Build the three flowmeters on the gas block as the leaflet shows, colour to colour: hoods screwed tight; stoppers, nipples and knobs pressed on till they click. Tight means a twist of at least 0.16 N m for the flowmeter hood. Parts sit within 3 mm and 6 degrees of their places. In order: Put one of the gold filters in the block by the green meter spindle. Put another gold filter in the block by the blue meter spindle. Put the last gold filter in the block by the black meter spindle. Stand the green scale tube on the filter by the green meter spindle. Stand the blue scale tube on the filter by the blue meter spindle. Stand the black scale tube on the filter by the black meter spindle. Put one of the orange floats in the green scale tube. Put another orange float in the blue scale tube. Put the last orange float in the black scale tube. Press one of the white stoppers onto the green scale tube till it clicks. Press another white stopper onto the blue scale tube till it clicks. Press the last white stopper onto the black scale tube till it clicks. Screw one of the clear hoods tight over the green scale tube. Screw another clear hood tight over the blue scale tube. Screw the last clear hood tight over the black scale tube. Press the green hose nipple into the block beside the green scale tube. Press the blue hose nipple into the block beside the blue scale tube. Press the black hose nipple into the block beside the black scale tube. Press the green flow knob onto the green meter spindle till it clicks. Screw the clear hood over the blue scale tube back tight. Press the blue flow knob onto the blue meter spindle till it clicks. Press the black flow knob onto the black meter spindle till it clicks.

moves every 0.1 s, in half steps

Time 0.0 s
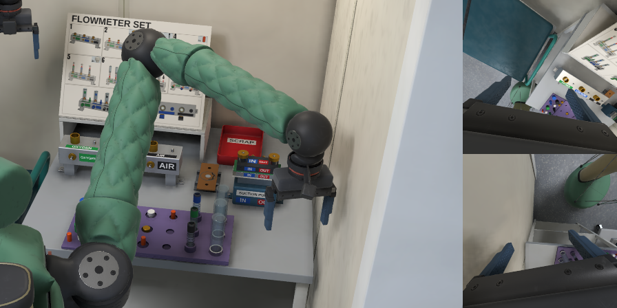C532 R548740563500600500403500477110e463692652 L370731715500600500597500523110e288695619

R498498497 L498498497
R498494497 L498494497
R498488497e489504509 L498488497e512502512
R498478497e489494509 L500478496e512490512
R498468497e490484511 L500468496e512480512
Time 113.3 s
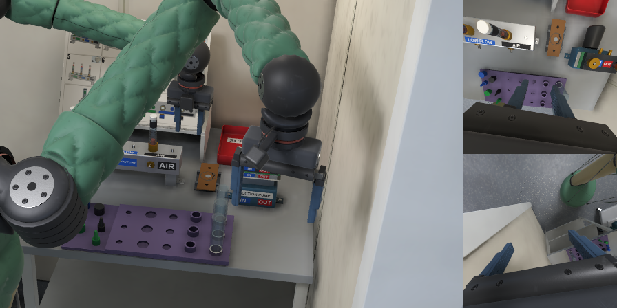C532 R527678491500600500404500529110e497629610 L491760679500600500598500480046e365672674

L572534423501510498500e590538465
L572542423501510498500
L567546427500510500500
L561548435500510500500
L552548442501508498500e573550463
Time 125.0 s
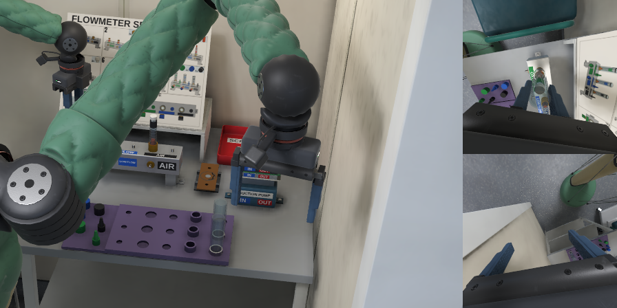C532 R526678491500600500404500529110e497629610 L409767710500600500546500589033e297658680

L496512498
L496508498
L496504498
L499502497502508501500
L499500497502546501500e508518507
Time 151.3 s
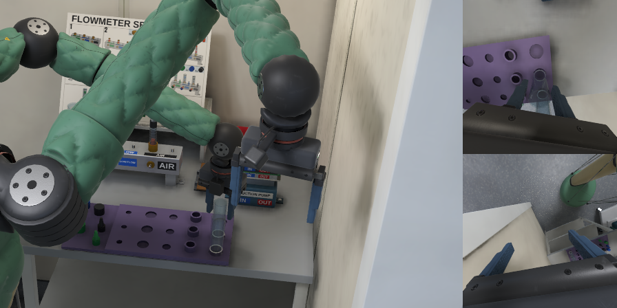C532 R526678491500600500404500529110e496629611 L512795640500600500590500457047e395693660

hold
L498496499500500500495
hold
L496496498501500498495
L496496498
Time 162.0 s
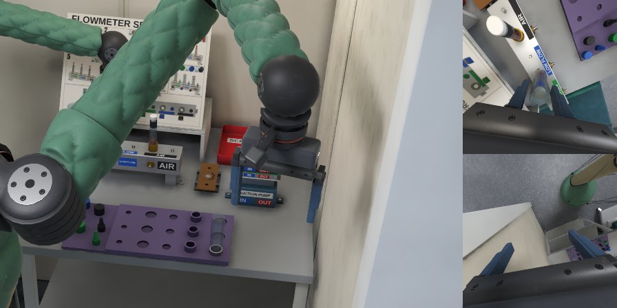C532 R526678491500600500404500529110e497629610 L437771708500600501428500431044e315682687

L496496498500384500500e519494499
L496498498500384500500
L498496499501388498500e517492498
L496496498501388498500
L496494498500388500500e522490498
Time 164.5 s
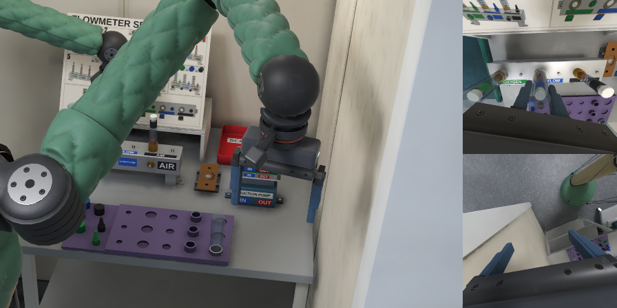C532 R526678491500600500404500529110e497629610 L436771708500600501594500466033e318675685

L496498498499610502500
L496498498499610502500e511526504
L496498498499610502500
L496498498501610503500e511528504
L496498498501612503500
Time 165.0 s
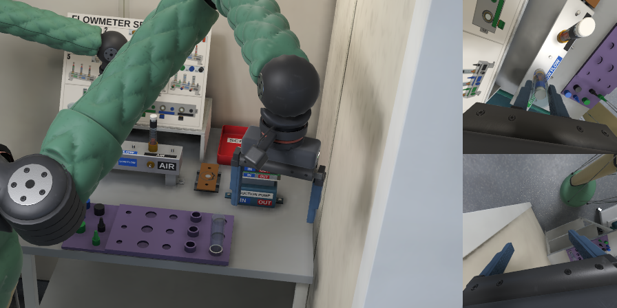C532 R526678491500600500404500529110e497629610 L437771708501600500512500401033e316680686

L496498498501612503500e514524503
L496498498501610503500
L496498498501612503500e512522502
L496498498502610501500e512520502
L496498498502612501500
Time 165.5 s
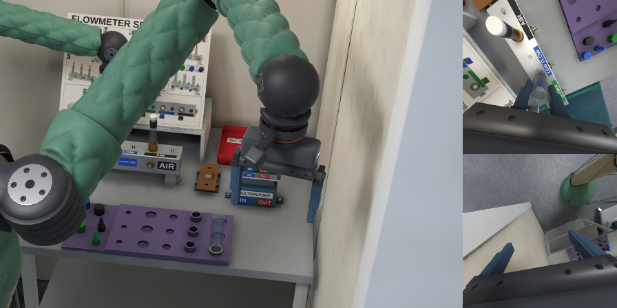C532 R526678491500600500404500529110e497629610 L436771708500600500421500439033e315684687

L498498499502610501500e512520502
L498498499502612501500
L498498499502610501500e511516501
L498498499502610501500
L498498499502608501500e511518501
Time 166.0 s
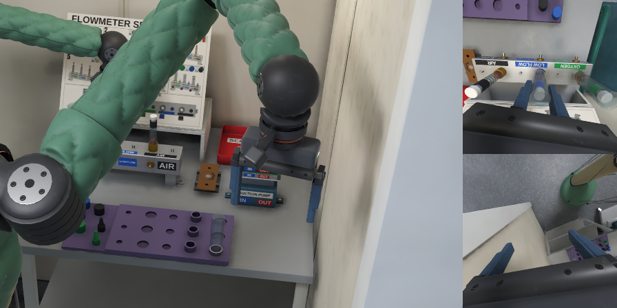C532 R526678491500600500404500529110e497629610 L436771708500600500407500536033e314687687

L496498498502578501500
L498498499502534501500
hold
hold
L498496499502496501511
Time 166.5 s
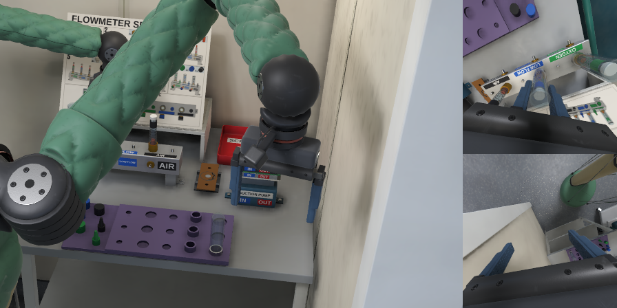C532 R526678491500600500404500529110e497629610 L436771708500600500425500566033e314688687

L498496499502484501500
L496498498502448501500e512502500
L496498498501412498500
L496496498501394498500e512498500
L496496498500392500500
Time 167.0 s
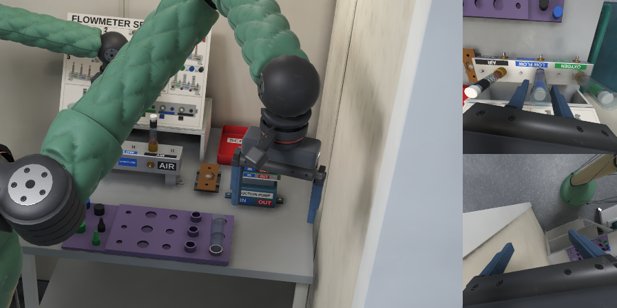C532 R527678491500600500404500529110e497629610 L437771708500600500401500516044e314687687

L496494498500390500500e521496500
L496498498500390500500
L498496499500386500500e514494499
L498498499500384500500
L498496499502386501500e517492498
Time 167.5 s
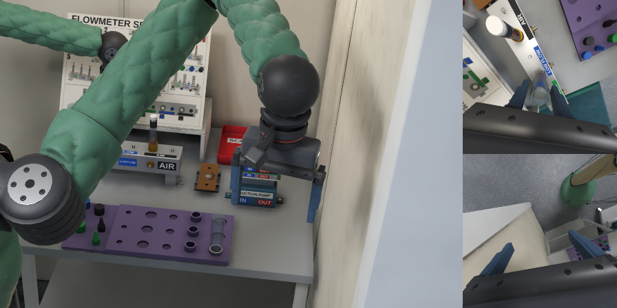C532 R526678491500600500404500529110e497629610 L437771708500600500435500424044e315683687

L496498498502384501500
L496496498501386498500e519492499
L496496498501386498500
L496496498500388500500e517492498
L497498496500386500500
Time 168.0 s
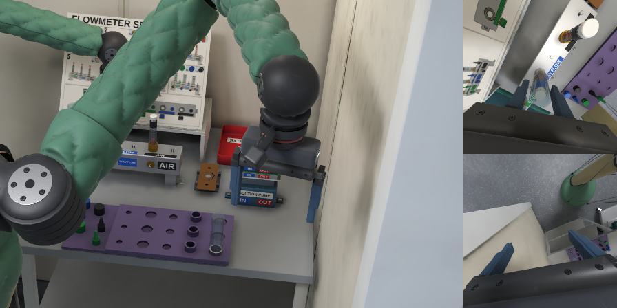C532 R526678491500600500404500529110e497629610 L436771708499600501525501403044e317678686

L498496499501386498500e517492498
L498498499501386498500
L498496499500386500500e520490497
L496496498500386500500
L496496498501386498500e520488497
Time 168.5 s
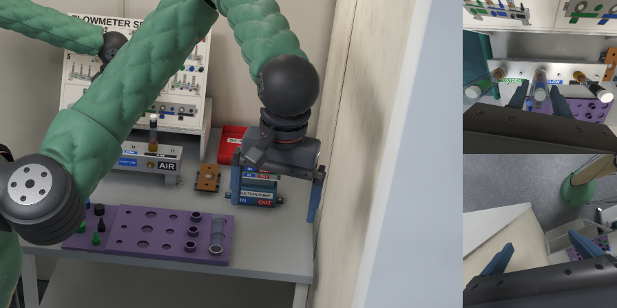C532 R526678491500600500404500529110e497629610 L436771708499600500599501483044e319673685

L496498498501384498500
L496496498500386500495e525486496
L497496496500386500500
L498496499501388498495e526482494
L498496499501420498495
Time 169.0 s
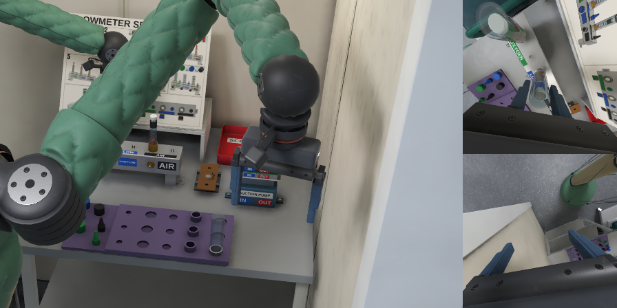C532 R526678491500600500404500529110e497629610 L437771708500600500563500578039e322666683

hold
L496496498500524500495
L496498498500576500500
L496498498500604500495e497540510
L496498498500612500504
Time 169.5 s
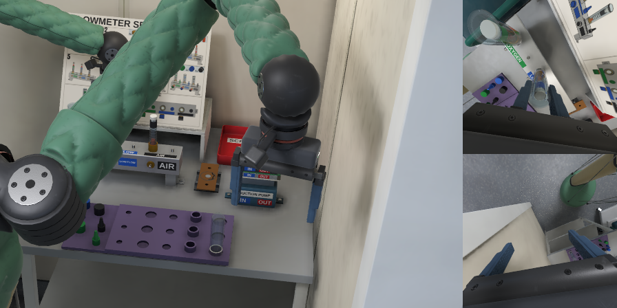C532 R526678491500600500404500529110e497629610 L436771708500600500584500554033e320669684

L498498499499610502500e505536507
L498498499499610502500
L498498499499610502500e508534507
L496498498499610502500
L496498498499610502500e506532506
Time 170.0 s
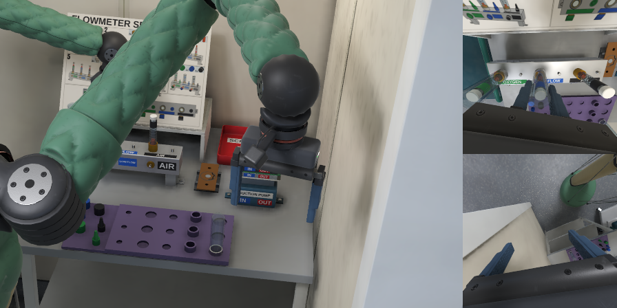C532 R526678491500600500404500529110e497629610 L436771708500600501590500457033e318675686

L498498499499610502500
L498498499499612502500e511528504
L498498499499610502500
L498498499501612503500e510524503
L498498499501612503500
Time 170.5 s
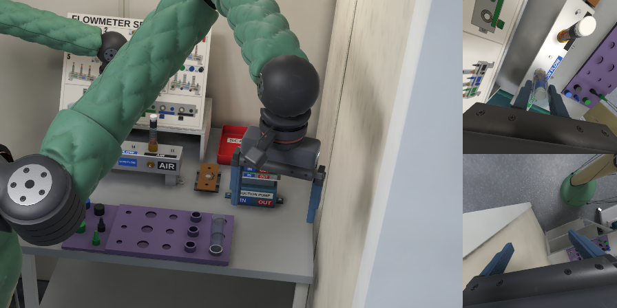C532 R526678491500600500404500529110e497629610 L436771708500600500511500401033e316680686

L498496499501612503500e512520502
L498496499502612501500
L498496499502612501500e512520502
L498496499502610501500
L498496499502612501500e512520502
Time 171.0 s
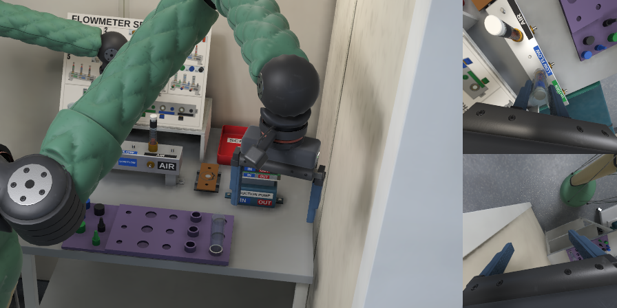C532 R526678491500600500404500529110e497629610 L436771708500600500420500439033e315684687

L498496499500610500500
L496496498500612500500e508520502
L496496498500612500500
L496496498502610501500e511516501
L496496498500606500500
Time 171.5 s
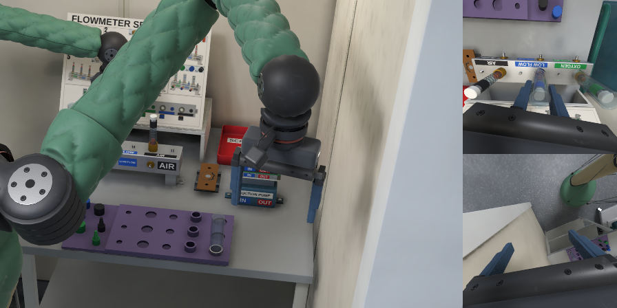C532 R527678491500600500404500529110e497629610 L436771708500600500404500527033e314687687

L496496498500578500500
L496496498502536501500e513508501
hold
hold
L496496498502496501511
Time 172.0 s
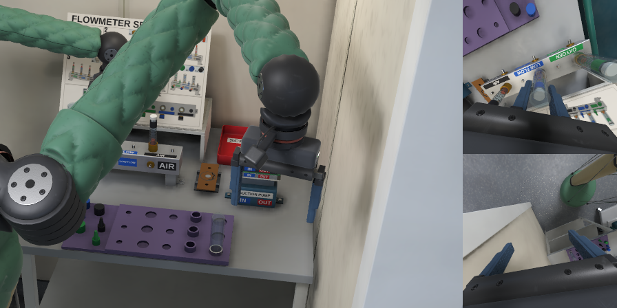C532 R526678491500600500404500529110e497629610 L436771708500600500425500566033e314688687

L496496498502484501500
L496496498500448500500
L498498499500412500500e516500500
L498498499500394500500
L499496497502394501500e519494499
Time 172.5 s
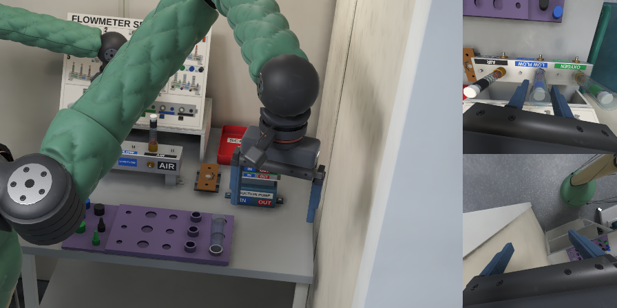C532 R526678491500600500404500529110e497629610 L436771708500600500401500515044e314687687

L496498498500392500500
L496496498500388500500e514494499
L496498500500386500500
L498496499503386499500e514494499
L496496498501386498500
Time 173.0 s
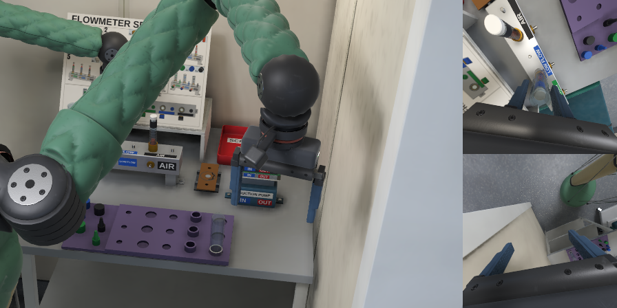C532 R526678491500600500404500529110e497629610 L436772708500600501435500424044e315683687

L496496498500384500500e519494499
L496498498500388500500
L499496497500388500500e519496499
L499498497500386500500e517494498
L498496499501386498500
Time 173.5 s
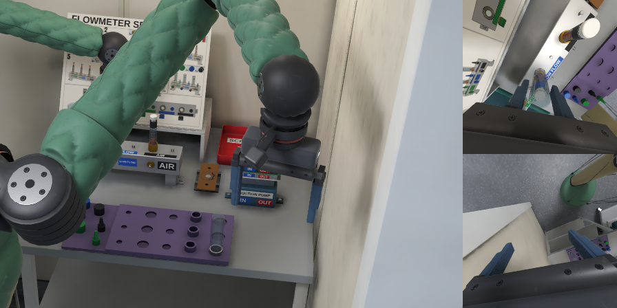C532 R526678491500600500404500529110e497629610 L436772708499600500535500406044e317679686

L496496498501388498500e517490498
L496496498500384500500
L496496498500386500500e522492498
L496496498500388500500
L498496499501384498500e520490497
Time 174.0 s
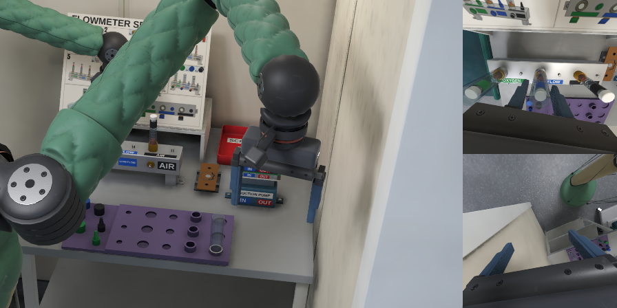C532 R526678491500600500404500529110e497629610 L436771708499600500596501472044e318674685

L498498499501384498500
L496496498500386500495e523482495
L496496498500386500500
L499496497500388500495e525488496
L496498498501418498495
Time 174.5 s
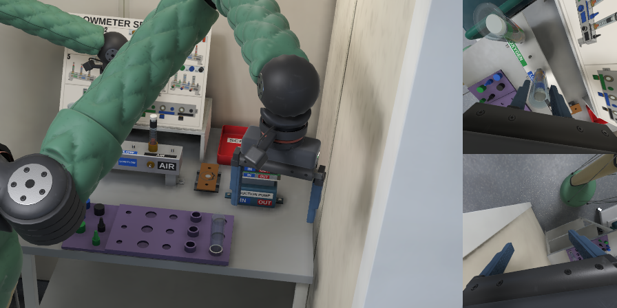C532 R526678491500600500404500529110e497629610 L437771708499600500564500577039e321667684

hold
L496496500500526500495
L498496499500578500500e505532507
L498496499500606500500
L498496499500612500500e507536508
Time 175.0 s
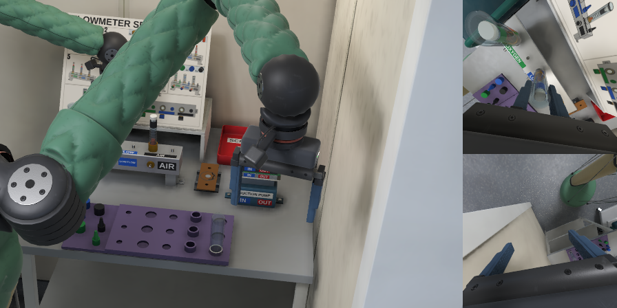C532 R526678491500600500404500529110e497629610 L436771708500600500585500553033e320670684

L496496498500610500495
L496496498499612502500e503534506
L496496498499610502504
L496496498500608500500e508532507
L496496498499612502500
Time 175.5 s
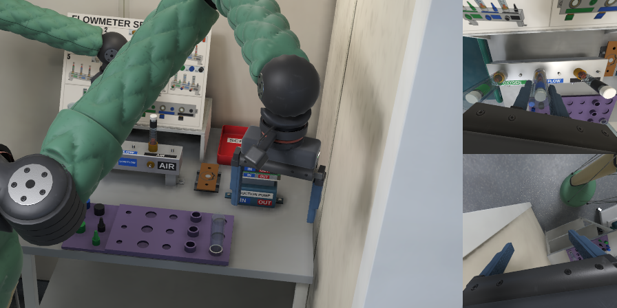C532 R526678491500600500404500529110e497629610 L436772708500600500590500456033e317676686

L496496498501610503500e511528504
L496496498499612502500
L496496498499610502500e511528504
L496496498502612501500
L496496498502612501500e510522503
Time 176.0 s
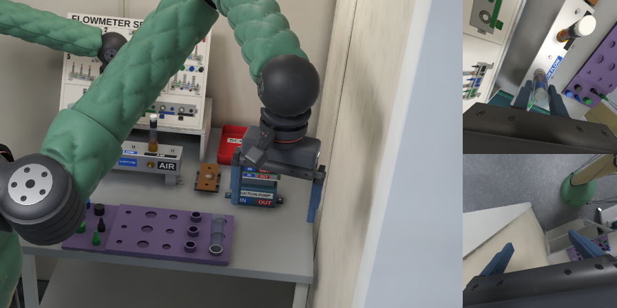C532 R526678491500600500404500529110e497629610 L437772708500600500520500402033e316681687

L496496498501610503500
L496496498501612503500e512522502
L496496498500610500500e512520502
L496496498500612500500
L496496498502610501500e514524503
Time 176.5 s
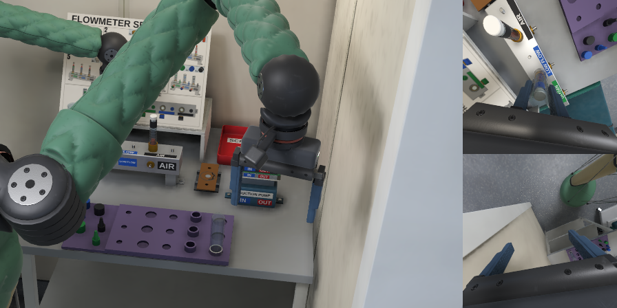C532 R526678491500600500404500529110e497629610 L436772708500600500420500439033e315685687

L496496500500610500500e512518502
L498496499500608500500
L498496499502602501500e511518501
L498496499500590500500
L496496498500578500504
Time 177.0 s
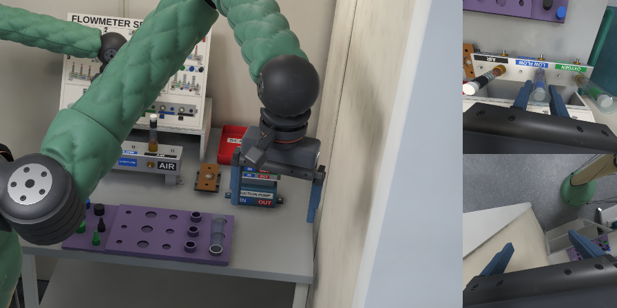C532 R526678491500600500404500529110e497629610 L436772708500600500404500527033e314687687

L497496496499564502500e513512501
L497496496500550500500
L497496496500538500500
L496496498502526501500
L497496501500516500500
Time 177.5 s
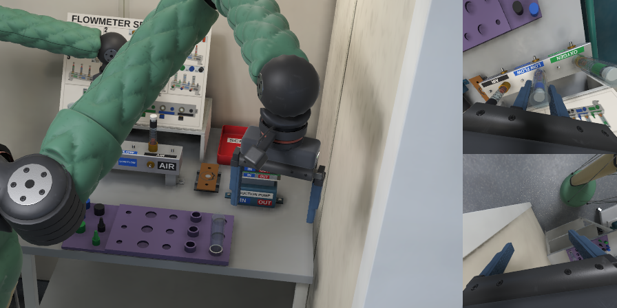C532 R526678491500600500404500529110e497629610 L436772708500600500421500562033e314689687

hold
L498496499
hold
hold
L498496499500504500511
hold
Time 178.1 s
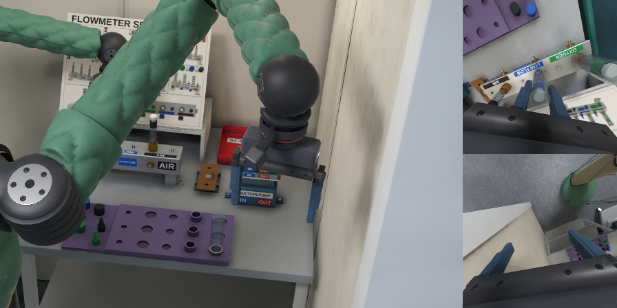C532 R526678491500600500404500529110e497629610 L436772708500600500424500565033e314689687

hold
hold
L496490498
L496468498
L501442494500496500500e513478498
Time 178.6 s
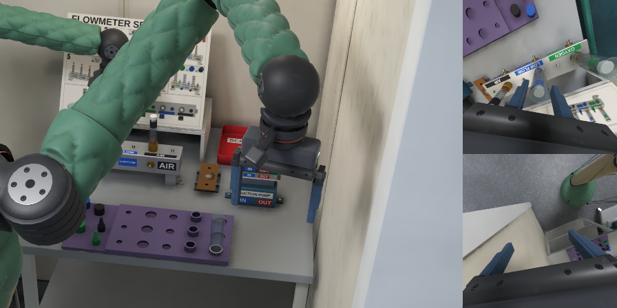C532 R526678491500600500404500529110e497629610 L436768708500600500425500566044e313688687

L509416484500484500503e516460495
L520414472502470501500e526458494
L536438456500452500500e540470494
L546468445500438500500e555486496
L551484441500434500500e562490495
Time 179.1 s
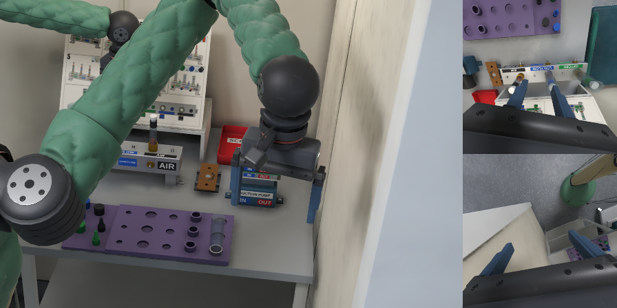C532 R526678491500600500404500529110e497629610 L444753699500600500407500537047e319677686

L549492440500434500500e560492494
L549496440500432500500e561494492
L547496439500432500500e562494491
L551494437501432498500e565494490
L550494438501432498500e566494488
